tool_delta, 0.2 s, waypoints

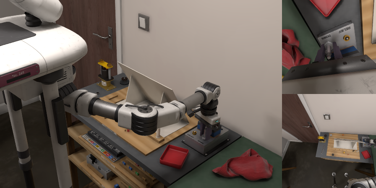R 288 940 1276, -1 100 0, -53 0 85, 25. Base. Camera 1018, 0 50 87, 100 0 0

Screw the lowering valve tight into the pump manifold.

R500500505500500500475 B500500500
